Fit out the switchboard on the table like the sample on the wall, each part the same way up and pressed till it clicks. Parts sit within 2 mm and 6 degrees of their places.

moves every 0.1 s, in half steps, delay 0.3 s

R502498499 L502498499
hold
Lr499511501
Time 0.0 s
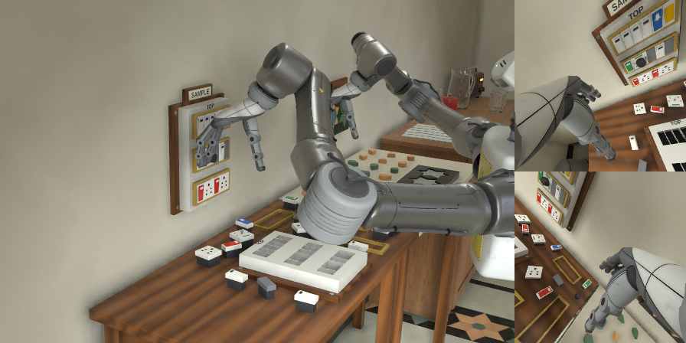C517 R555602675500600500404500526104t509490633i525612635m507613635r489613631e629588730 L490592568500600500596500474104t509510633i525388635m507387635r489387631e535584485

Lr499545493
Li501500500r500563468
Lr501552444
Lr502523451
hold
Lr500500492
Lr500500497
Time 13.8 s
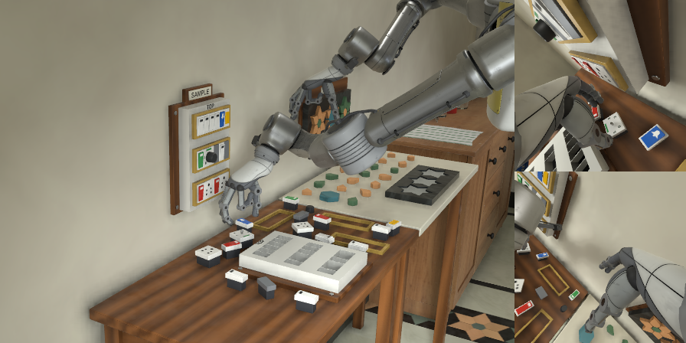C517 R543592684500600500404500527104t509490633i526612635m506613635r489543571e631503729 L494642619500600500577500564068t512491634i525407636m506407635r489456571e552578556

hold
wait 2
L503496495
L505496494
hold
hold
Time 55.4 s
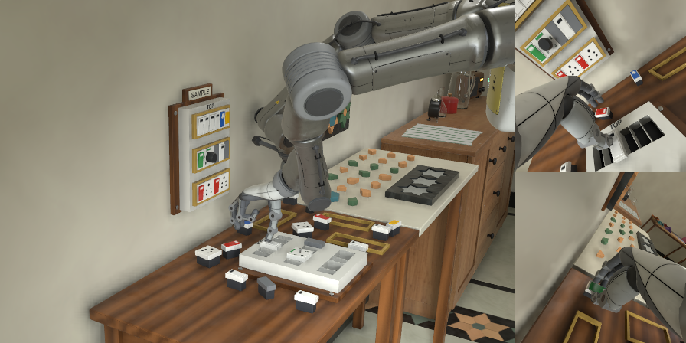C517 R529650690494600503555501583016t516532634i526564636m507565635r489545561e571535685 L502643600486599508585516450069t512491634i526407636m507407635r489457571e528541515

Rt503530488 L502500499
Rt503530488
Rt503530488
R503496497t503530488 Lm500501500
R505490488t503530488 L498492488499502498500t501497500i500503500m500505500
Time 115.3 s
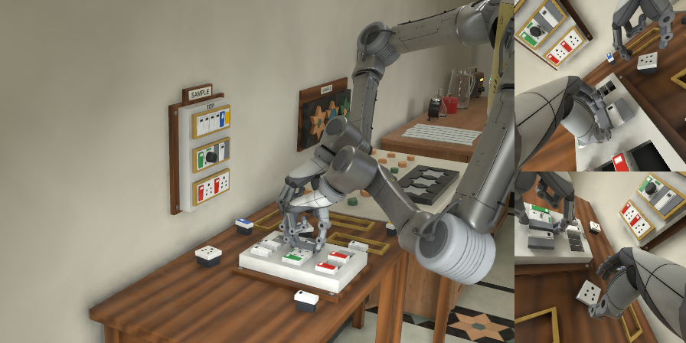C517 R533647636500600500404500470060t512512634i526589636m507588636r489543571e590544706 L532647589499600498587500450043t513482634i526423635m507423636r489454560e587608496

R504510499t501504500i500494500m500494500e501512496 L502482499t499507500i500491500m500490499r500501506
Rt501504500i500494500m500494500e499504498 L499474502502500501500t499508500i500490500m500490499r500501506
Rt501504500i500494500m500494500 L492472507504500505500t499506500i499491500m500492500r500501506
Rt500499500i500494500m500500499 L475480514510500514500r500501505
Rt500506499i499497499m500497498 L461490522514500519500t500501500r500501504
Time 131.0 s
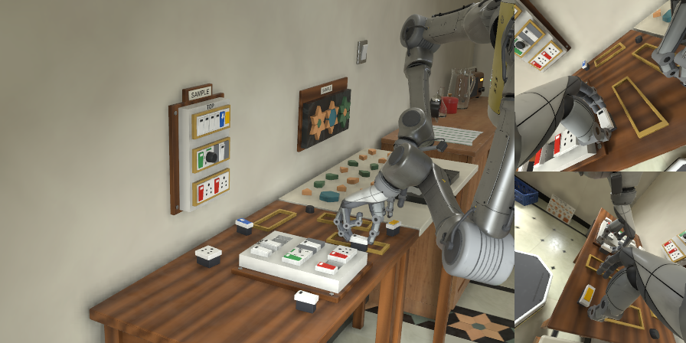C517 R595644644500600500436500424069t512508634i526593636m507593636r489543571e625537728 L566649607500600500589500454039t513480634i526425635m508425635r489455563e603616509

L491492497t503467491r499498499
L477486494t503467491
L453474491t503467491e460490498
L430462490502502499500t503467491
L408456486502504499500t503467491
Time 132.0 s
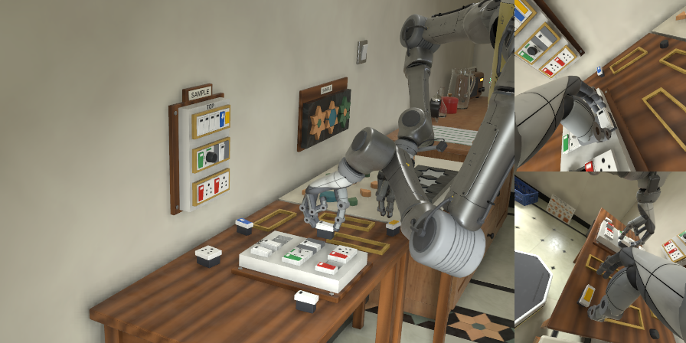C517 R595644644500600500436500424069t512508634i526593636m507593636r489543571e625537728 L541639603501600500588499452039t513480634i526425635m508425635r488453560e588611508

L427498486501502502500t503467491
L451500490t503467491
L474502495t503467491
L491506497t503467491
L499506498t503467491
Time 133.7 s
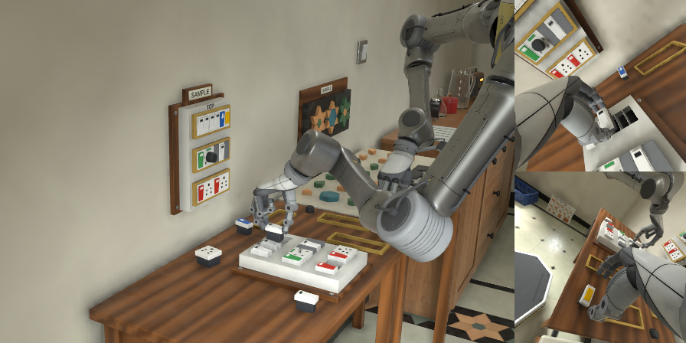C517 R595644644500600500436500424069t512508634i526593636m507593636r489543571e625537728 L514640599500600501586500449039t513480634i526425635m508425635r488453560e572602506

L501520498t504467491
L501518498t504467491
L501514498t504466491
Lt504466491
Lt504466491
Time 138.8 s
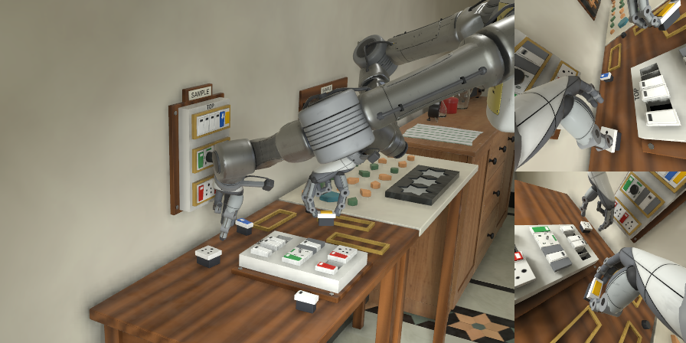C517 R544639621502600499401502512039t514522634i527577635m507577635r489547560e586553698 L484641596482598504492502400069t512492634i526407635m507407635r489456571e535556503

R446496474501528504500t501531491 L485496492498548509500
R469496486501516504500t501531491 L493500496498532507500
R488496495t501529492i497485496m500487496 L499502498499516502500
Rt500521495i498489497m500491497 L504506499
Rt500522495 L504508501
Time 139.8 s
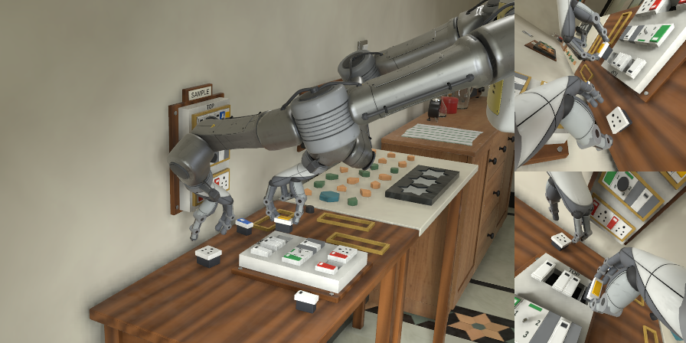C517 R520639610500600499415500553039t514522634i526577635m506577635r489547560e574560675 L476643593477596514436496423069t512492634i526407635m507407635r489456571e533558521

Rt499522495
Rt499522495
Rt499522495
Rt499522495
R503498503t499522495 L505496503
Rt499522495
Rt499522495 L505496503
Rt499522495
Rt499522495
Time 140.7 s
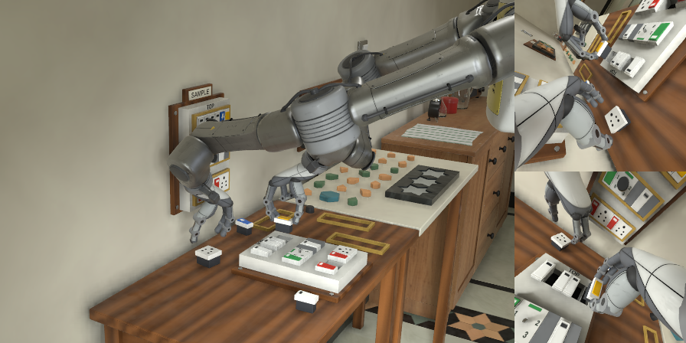C517 R520639610499600499415500553039t514522634i526577635m506577635r489547560e574560675 L476644593477596514436496423069t512492634i526407635m507407635r489456571e533559521

Rt499522495 L504496499
R502500499500502500500t499522495
R502502499502504499500t499522495
R504508501502504499500t499522495
R504512501t499522495
R502514501t499522495
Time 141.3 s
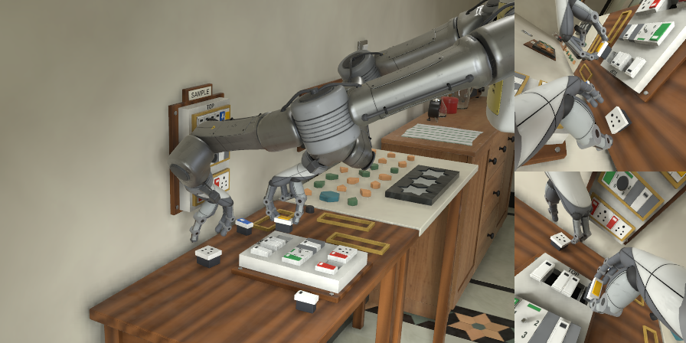C517 R520639610500600499415500553039t514522634i526577635m506577635r489547560e574560675 L476644593477596514436495423069t512492634i526407635m507407635r489456571e533558521

R502514499t499522495
R502516499t499522495
R502518499t499522495
R502520501t499522495
R502518501t498522495
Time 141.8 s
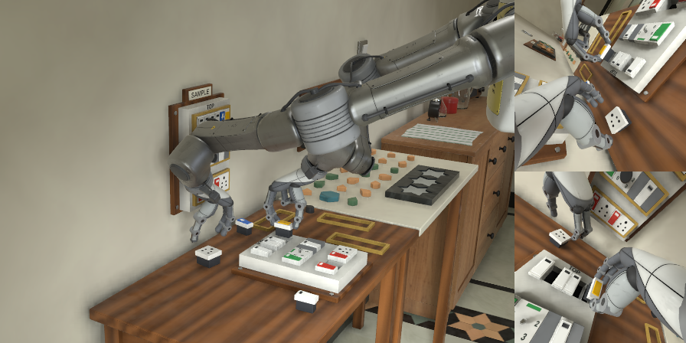C517 R521642610500600500416500555039t514522634i526577635m506577635r489547560e574562674 L476644593477596514436496423069t512492634i526407635m507407635r489456571e533558521

R502514501t499524494i498488497m501490497e498502494
Rt499527493i498486497m500489497
Rt500530491i498485496m500487496
Rt500531491i497484496
Rt499527493i498487497m500489497 Lt500498500i500501500m500501500
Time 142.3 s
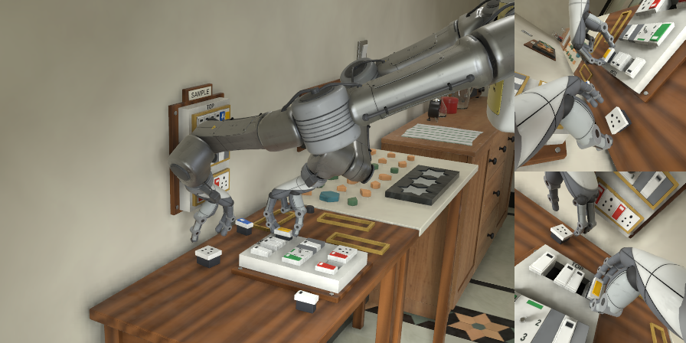C517 R521647610500600500416500555039t514522634i526577635m506577635r489547560e575565672 L476644593477596514436495423069t512492634i526407635m507407635r489456571e533559521

R502500499t499511498i499494499m500495499 L504504499t501495500i500505500m500505500
Rt500499500i501500500m499500500 L504514499t501494500
R502498499m500501500 L504526499t501494500i500505500m500505500
Rt500499500i500501500 L504534501t501495500i500505500m500505500
Ri499501500m501501500 L504534499i500505500m500505500
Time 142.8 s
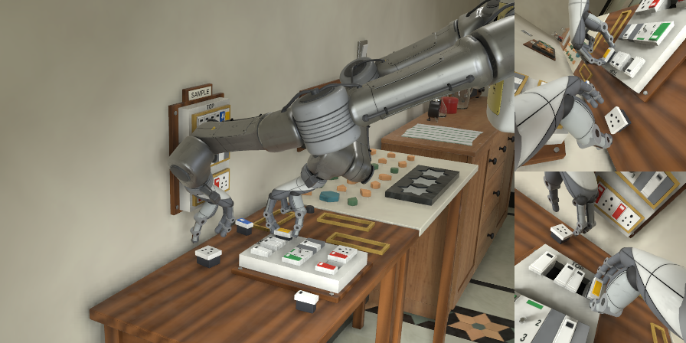C517 R521647610500600500416500555040t514521634i526577635m507577635r489547560e575564672 L476645593477596514436496423063t512489634i526410635m507410635r489456571e534559522

R502496501t500499500i499502500m500502500 L504526501t501496501i500505500m500505500
R502490501t499495500i500507500m500507500r500499502 L506516498i500505500m500505500
R502482499t499492500i500510500m500510500r500497506 L506508498t501496500i500505500m500505500
R498474501502500501500t498490500i500511500m500511500r500497507 Lt501496500i500505500m500505500
R493468504503498503500t499494500i499508500m500508500r500498507 Lt501495500i500505500m500505500
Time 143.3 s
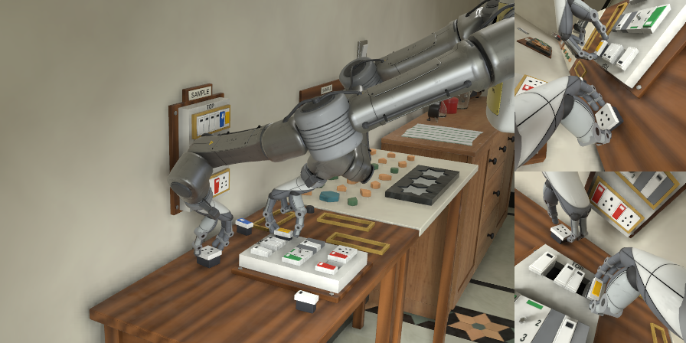C517 R521646610500600500416500555047t513518634i526581635m506581635r489547561e575564673 L476654593477596514436496423047t513481634i526418635m507418635r489456571e536564529

R477474513505496511500r500499505 Lt500497500i500501500m500502500
R460486520510494520500e493488496 Lt501485497i499506499m500506498r500500498
R460498520512494519500i500501500r500500502 Lt502473493i498512497m499512495r500500497
R474504512508494514500 Lt503468490i498515496m499515494r500500497
R490518507 L506494498t502470491r500500497
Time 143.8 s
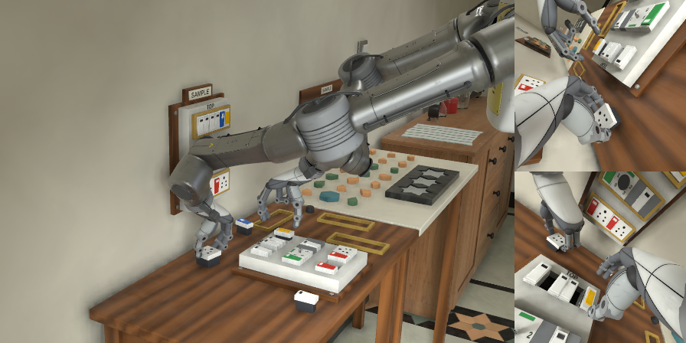C517 R515641613492600505415490552068t512509634i526593635m507593635r489543570e573561673 L476654593477596514436495423042t514479634i526422636m507422636r489456571e536564530

R499528502 L506490498t503469491i499517496m500517495r500500497
R504532501 L504484499t503469491r500500497
R503536503 L502480501t503469491r500500497
R501528502 L502480501t503468490r500499497
L502486499t503468490r500499497
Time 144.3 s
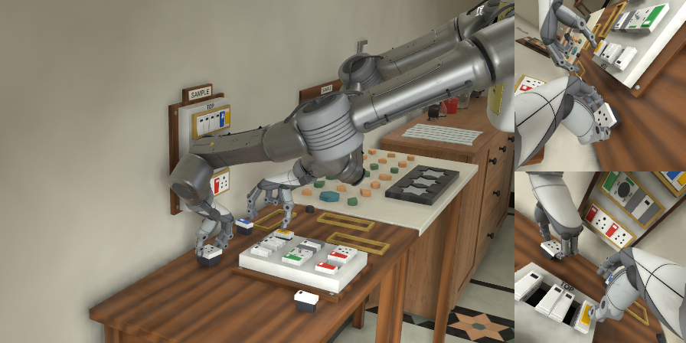C517 R511643614486599508415484549067t512509634i526593635m507593635r489543571e573562672 L476653593476596514436495423039t514478634i526422635m507422635r489456566e536564529

R502514501t500500501e500506492 L499492498t503468490r500499497
R502498501e496498495 Lt503468491r500499498
R502486501504502507500e498496499 Lt503468491
R504478501e496492501 Lt503468491r500498499
R506478500e496492501 L508492500t503468491
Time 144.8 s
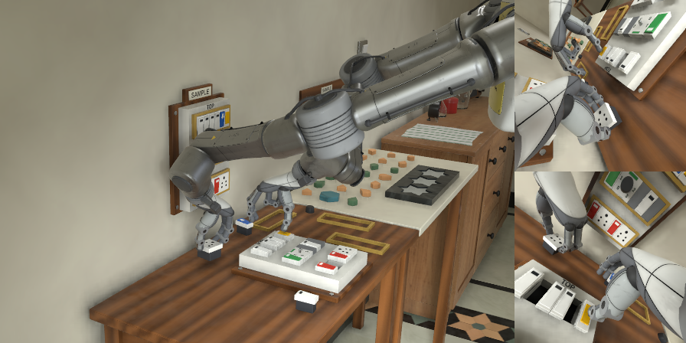C517 R511644614488599507414486549068t512509634i526593635m507593635r489543571e574562672 L476650593476596514436495423039t514478634i527423635m508422636r489455561e535562527

Lt503468491e498494513
Lt503468490
Lt503468490
Lt503468490
Lt503468491
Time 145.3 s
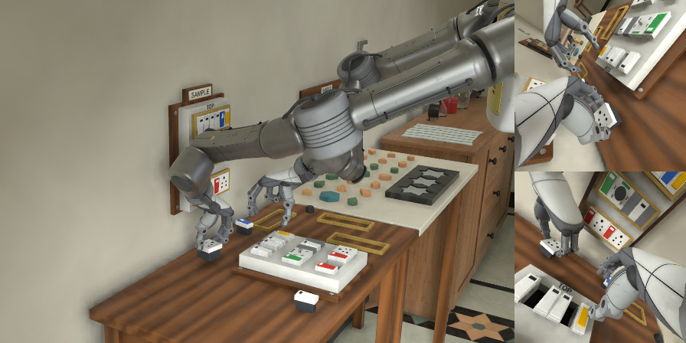C517 R511640615485599508415483550068t512509634i526593635m507593635r489543571e573560673 L476649593477596514436495423039t514478634i527423635m508422636r489453560e535562525

R505496503500498500500t500501500i500497500m500497500 L508494498501498502500t503468491
R514490511499496498500t501503500i500495500m500495500 L515488495499490502500t503468491
R523486520499494496500m500496500 L531478491498480501500t503468491
R535488533496490495500t501503500 L548466488500466500500t503468491
R547490546495488491500t500505500i500497500m500497500 L564460483502456499500t503468491
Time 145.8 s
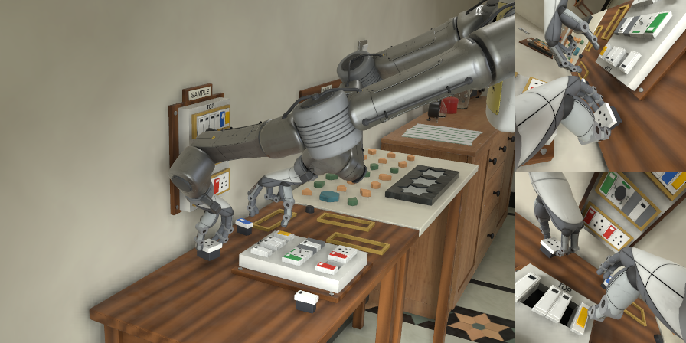C517 R511640615485599508414483549066t512509634i526592635m507591635r489543571e573560673 L476649592476596513437495422039t514478634i527423635m508422636r489453560e535561524

R553494553495486489500t500500499i500499500m501500500e532472572 L576460481502450499500t503468490
R555498557495484489500t500503500i500498500m500498500e534468571 L582460482502448499500t503468490e526496407
R555500557495482489500t500499500i500501500m500501500e538468570 L587462482502446499500t503468491e549540412
R553500553497484490500e540470565 L594470478502440499500t503468491e571578422
R548498550497486490500t500499500e540472557 L599476476502432499500t503468491
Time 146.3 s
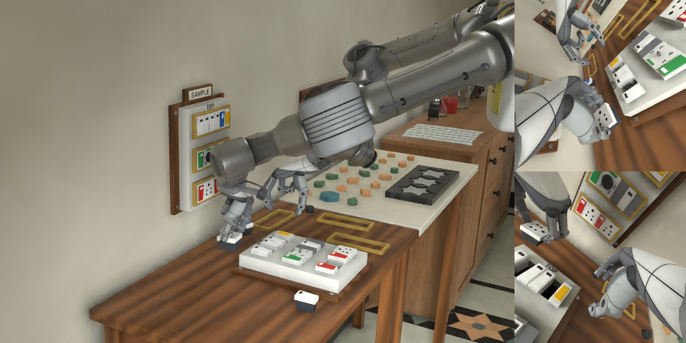C517 R522638626492600504409491540058t512513634i526587635m507587635r489543571e579555688 L491641588472596503469494405039t514478634i527423635m508423636r489453560e535554498

R539498538498488492500i500501500e532478543 L605486473502426501500t504468491
R527500527498492494500e521484527 L606494470501422502500t504468491
R512498513 L605498468501420502500t504468490
R503498503 L605500468501420502500t504468490i497515496
L598502471498426501500t504468491
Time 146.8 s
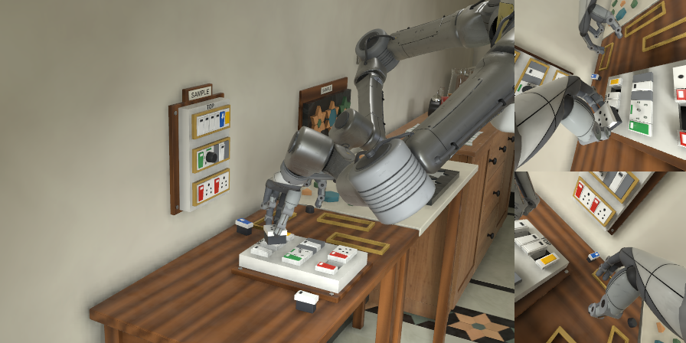C517 R535638638499600500404499527059t512513634i526588635m507588635r489543571e589548704 L517634581476596488529496404039t514478634i527423635m508423636r489453560e554573478

L584504475496434501500t504468491
L563514481496450499500t504468491m498517494
L542522487496468499500t504468491
L522524491496482499500t504468491e519516515
L509520495t504468490i499516496m500516494
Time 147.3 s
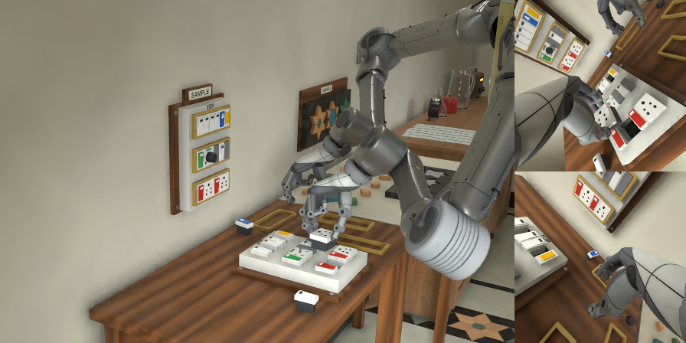C517 R535638639500600500404500527059t512513634i526588635m507588635r489543571e590547705 L542634573486596478581498442039t514478634i525423635m508423636r489453560e579599483

L501512498t503468490
Lt503468490
Lt503468490
Lt503468491
Lt503468491
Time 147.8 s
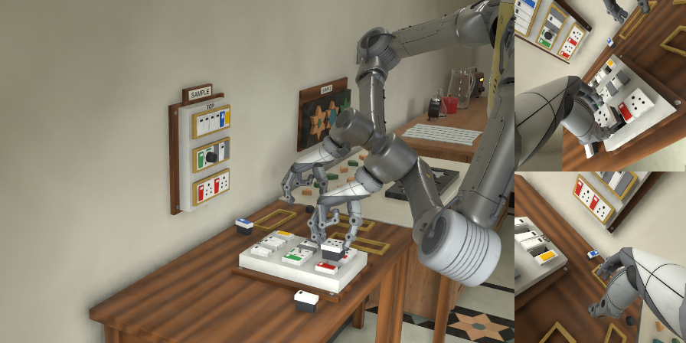C517 R535638639500600500404500527059t512513634i526588635m507588635r489543571e590547705 L546639572489596474587497451039t514478634i526423635m507423635r489453560e586603486

Lt503468491
Lt503468490
L499500498t503468490
Lt503468490
Lt503468491
Lt503468491
Lt503468491
Lt503468490
Lt503468490
Lt503468491
Lt503468491
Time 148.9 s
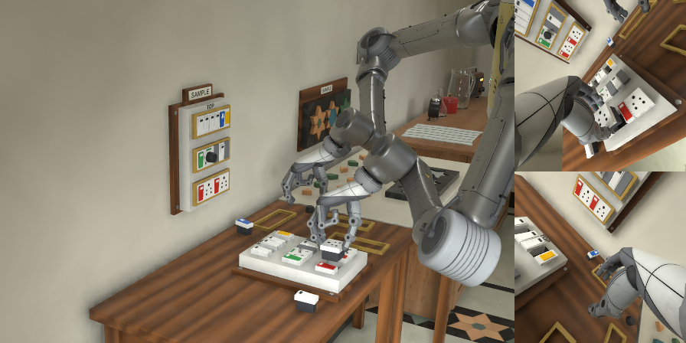C517 R535638639500600500404500527059t512513634i526588635m507588635r489543571e590547705 L546639572490596474587496451039t514478634i526423635m507423635r489453560e585603486

Lt503468491
L502500499t503468491
L502502499502500501500t503468491
L504504499503502503500t503468491
L504510499t503468491
L502514499t503468490
L502516499t503468490
L502516499t503468491
L501516498t503468491
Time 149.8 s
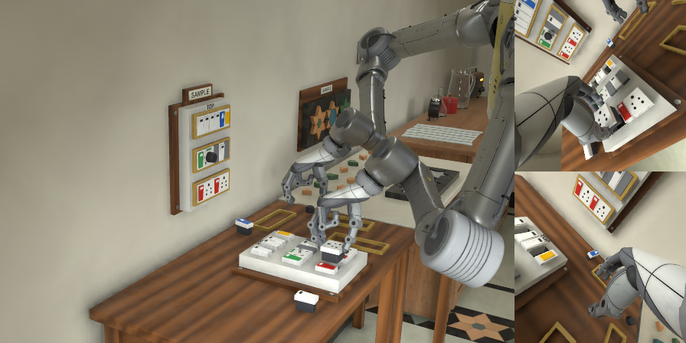C517 R535638639500600500404500527059t512513634i526588635m507588635r489543571e590547705 L546640572488596476587498450039t514478634i526423635m507423635r489453560e587603485

L502518499t503468491
L502520499t503468491
L502516499t503468491
L502508499t503468491
Lt503468491
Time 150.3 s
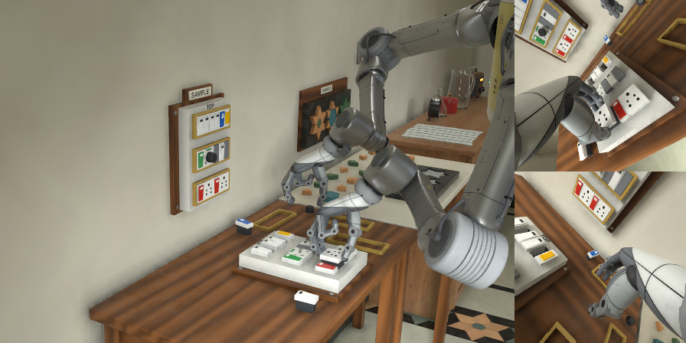C517 R535638639500600500404500527059t512513634i526588635m507588635r489543571e590547705 L546645572488596475587498450039t514478634i526423635m507423635r489453560e588604485

Lt503468491
Lt503468491
Lt501480496i499509498m499510497
L502496499t500497500i500502500m500502500
Lt500501500i500499500m500499500
L502496499
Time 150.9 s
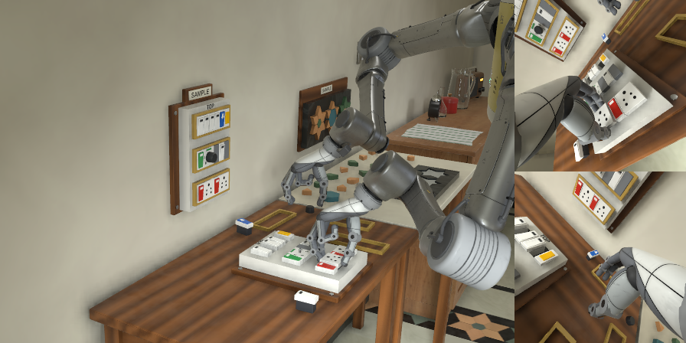C517 R535638639500600500404500527059t512513634i526588635m507588635r489543571e590547705 L546648572488596476587498450039t514478634i526423635m507423635r489453560e589604485

L502496499i500499500m500499500
L502494499t500500499i500499500m500499500
L502494499t500503500i500496500m500496500
L502490499t499507500i500492500m500492500r500502504
L502482499502500499500t499508500i500490500m500491499r500501505
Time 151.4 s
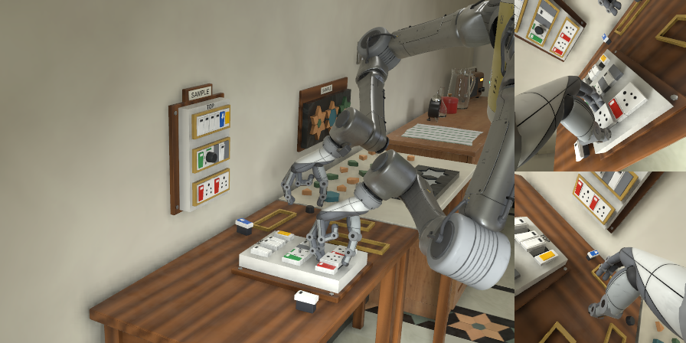C517 R535638639500600500404500527059t512513634i526588635m507588635r489543571e590547705 L546647572488596476587498450044t513480634i526421635m507421636r489453560e589604485

L500474500t499508500i500490500m500490500r500501506
L496472501507500502500r500501506e488492493
L487478504516500504500m500496500
L480488508524502503500r500502504
L472494512530504502500
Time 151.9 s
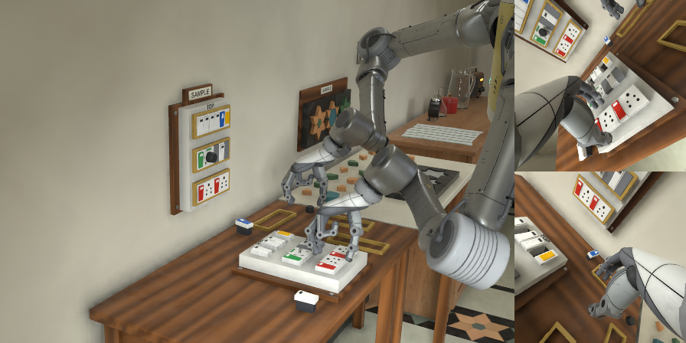C517 R535638639500600500404500527059t512513634i526588635m507588635r489543571e590547705 L546643572488597477587498450062t512489634i526410636m507410635r489454565e588604485

L469498514530504502500
L474500510528502502500
L483504505524502503500
L492510502
L499520502506500500500
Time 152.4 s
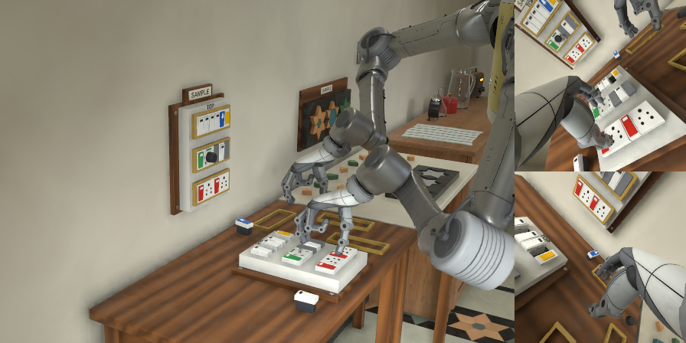C517 R535638639500600500404500527059t512513634i526588635m507588635r489543571e590547705 L540640576486599497586511450069t512491634i526407636m507406635r489457571e589601478

L501528502
L502530499
L504532499
L502534499e507506502
hold
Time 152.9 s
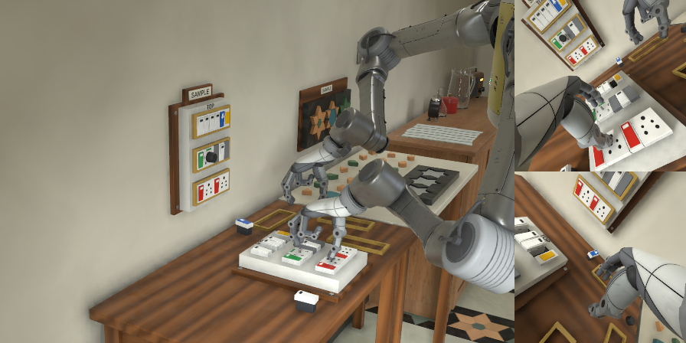C517 R535638639500600500404500527059t512513634i526588635m507588635r489543571e590547705 L537644577485599509585517451069t512492634i526407636m507406635r489457571e592601476

L500524500t500502501
L502506499
L502488499
L502478499
L504476499
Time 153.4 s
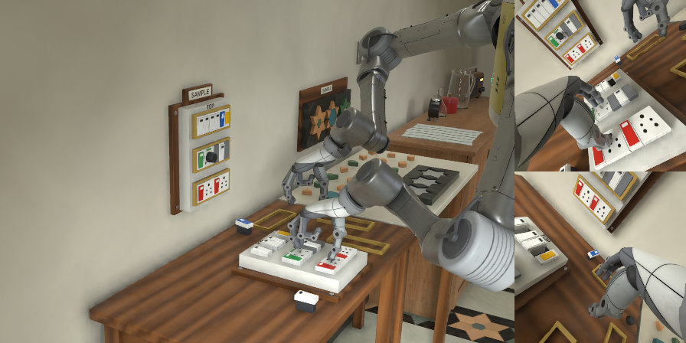C517 R536638639500600500404500527059t512513634i526588635m507588635r489543571e590547705 L537645577488599507585514450068t512491633i526407635m507406635r489457571e590600476

L506486498501500504500
hold
Lt500499500
L500498500
hold
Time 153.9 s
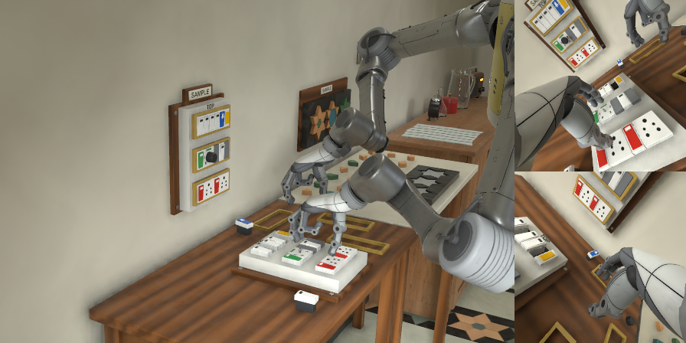C517 R535638639500600500404500527059t512513634i526588635m507588635r489543571e590547705 L537641577486599509585517450069t512492634i526407636m507406635r489457571e591601475

hold
R494498500500504500500 L499498490
R480498502499508502500 L496498474499498498500
R454498501500516506500 L488498447496496493500e490470461
R430500502500524508500 L483500422495496489500e489452443
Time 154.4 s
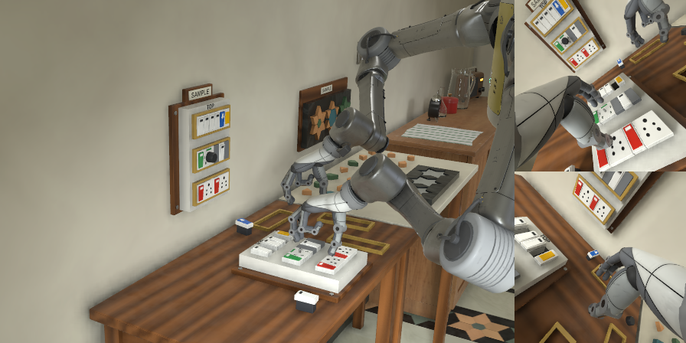C517 R535638639500600500404500527059t512513634i526588635m507588635r489543571e590547705 L537641577485599509585517450069t512491634i526407635m507406635r489457571e591601475

R406500501501534510500 L478500400494496487500e493438427
R390498502504542513500 L476500384492494486500e495428422
R392496501504540513500 L479498394492494488500e494430433
R404498502504534513500 L483496415495494491500e495440447
R428504505503526511500 L490498445496496493500e497460468
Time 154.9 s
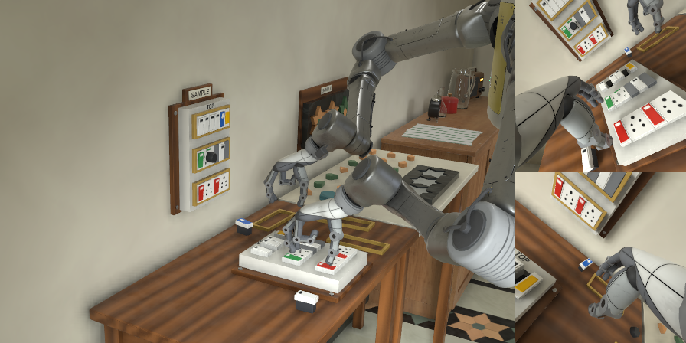C517 R520639640495600500410496544059t512513634i526588635m507588635r489543571e585550698 L533641561492600505587510452069t512491634i526407635m507406635r489457571e591591463

R451512504502518508500 L496500472
R476516503502510506500 L500504492
R494516502 L502508499
R501512502 L502508501
R502510501 L502506501
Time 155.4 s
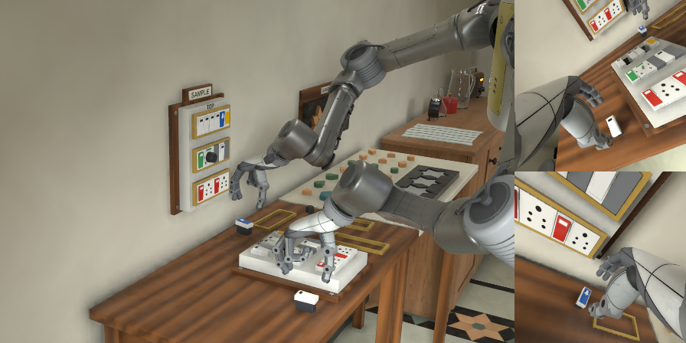C517 R496640641487599505427487567059t512513634i526588635m507588635r489543571e575556682 L529641541500600501590500456069t512491634i526407636m507406635r489457571e591577450

R502508501500500500500
R502506499 L502500501
R502504499
hold
hold
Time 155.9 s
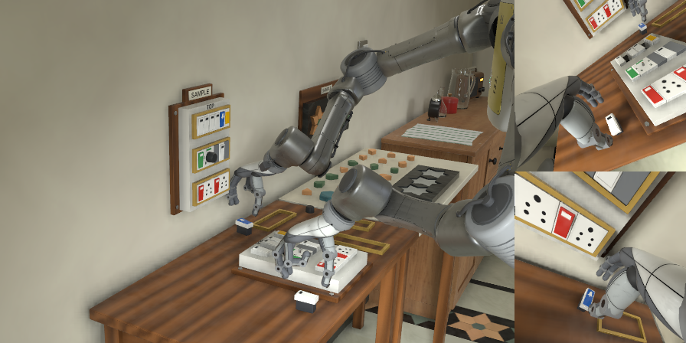C517 R495644641486599506428486568059t512513634i526588635m507588635r489543571e576559680 L529643540500600500590500456069t512491634i526407636m507406635r489457571e591578451

hold
hold
hold
L503496503
hold
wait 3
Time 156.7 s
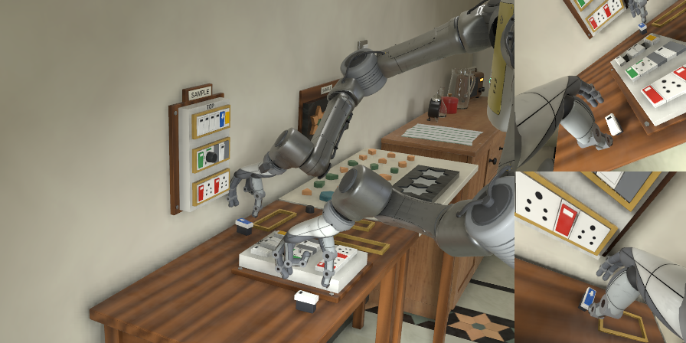C517 R495644641486599506428486568059t512513634i526588635m507588635r489543571e576559679 L529643540500600500590500456069t512491634i526407635m507406635r489457571e591578451

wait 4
R503506503t500503500i500498500m500498500
R505516503500498500500t501505500i500495500m500495500e498506492
R504528501t501505500i500495500e498514486
R502536501t501504500i500495500m500495500e501522481
R502534501t501504500i500495500m500495500
R502526501t501504500i500495500m500495500
R503516503t501504500i500495500m500495500
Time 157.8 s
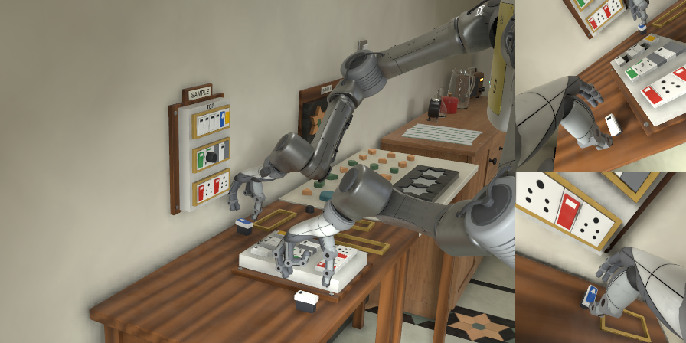C517 R495648641486599506428486568051t513517634i526584635m507584635r489543571e576561678 L529643541500600500590500456069t512491634i526407636m507406635r489457571e591578451

R504508501t500499500i500499500m500500501
R502504501t500504499i500498499m500498499
Rt501509498i499497499m500496498r500500497
R502500501t501511498i499496499
Rt501510499m500496499r500500497
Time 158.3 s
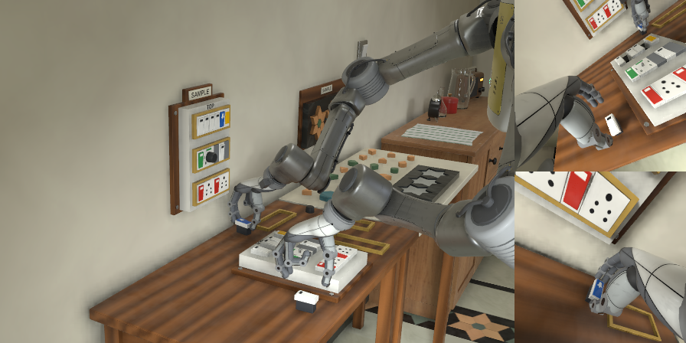C517 R495654641486599506428486568043t514520634i526579636m507579636r489543571e576565676 L529643540500600500590500456069t512491634i526407635m507406635r489457571e591578451

Rt500509499i500495500r500500497
Rt500509499m500495499r500500497
R502496501t500509499r500500497
R502492501t500509499r500501497
R502486501t500510499r500501497
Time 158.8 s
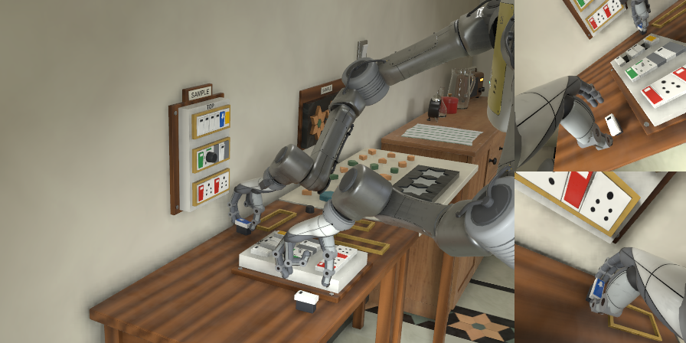C517 R495655641486599506428486568041t514521634i525579635m507579635r489543567e577565675 L529643540500600500590500456069t512491634i526407635m507406635r489457571e591578451

R502480501t500510499r500501497
R502480501t501510498
R502482501t501510498r500501498
R501488502
hold
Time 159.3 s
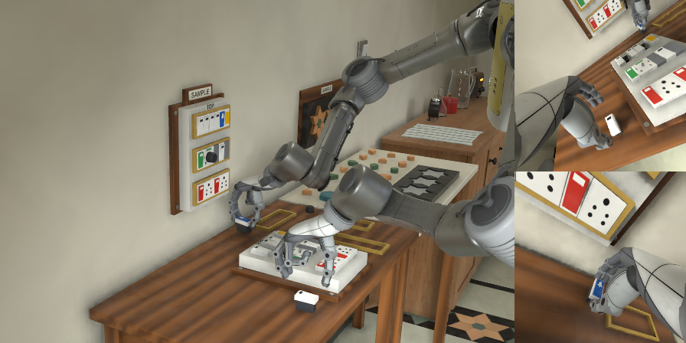C517 R495652641486599506428486568041t514521634i526578636m507579635r489545562e576563677 L529643541500600500590500456069t512491634i526407636m507406635r489457571e591578451

Rt500510499r500501500
hold
R504496499t501513498i499494499m499494499
R510492491t502523495i499489498m499490497r500500501
R518484478500496500500t503531491i498485496m499486495e493490498
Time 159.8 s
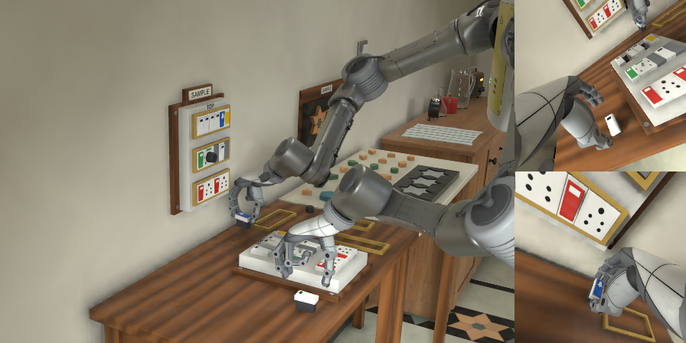C517 R495650641486599506428486568041t514521634i526578636m507579635r489546560e576563677 L529643540500600500590500456069t512491634i526407636m507406635r489457571e591578451

R532468455501492502500t503531491m500486495e492484500
R544456432501488502500t503532491i498483496m500484495r500500499e491486498
R557454412498486501500t503532490e491490492
R562458402498482501500t503532490e489494483
R563470404498482501500t503533490e488502474
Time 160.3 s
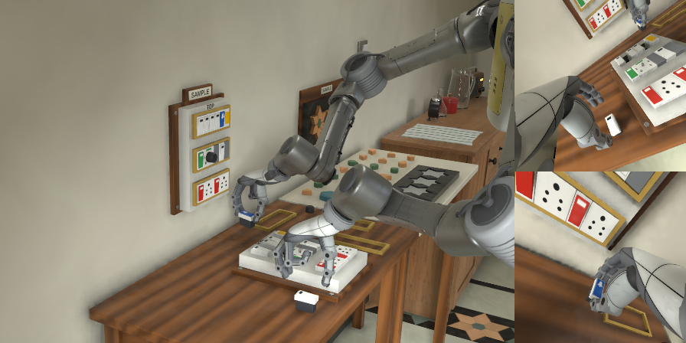C517 R499647636485599506426485566039t514522634i525578635m507578635r489546561e575561678 L529643541500600500590500456069t512491634i526407635m507406635r489457571e591578451

R557484412498484501500t503532490e490510467
R544494432498490501500t503532490e493512471
R530502455498494499500t503532490
R516508478499496498500t503532490
R508510493t503532490
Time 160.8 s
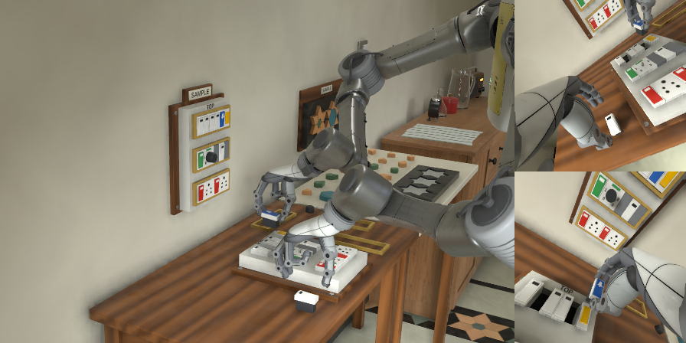C517 R514638611483599503417484554039t514522634i525578635m507578635r489546560e573560673 L529643540500600500590500456069t512491634i526407635m507406635r489457571e591578451

Rt503532490
Rt503532490
Rt503532490
Rt503532490
Rt503532490
